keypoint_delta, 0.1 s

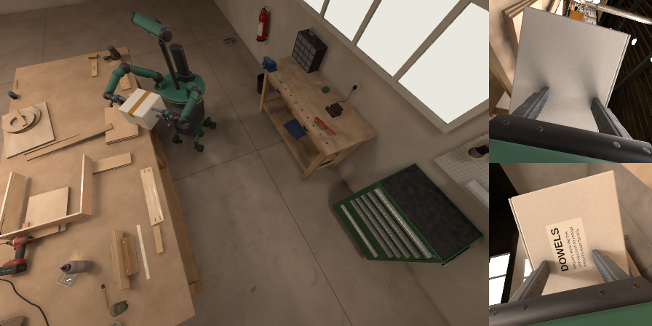R -1000 1274 1227, 92 1 -39, -1 100 1, 80. L -756 1273 1140, -96 -1 29, 1 -100 -1, 80. Base. Camera 1493, 3 89 45, 100 -4 0

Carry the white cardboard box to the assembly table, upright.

R515495497499492502502501500 L485494508500498502502507501 B497493489
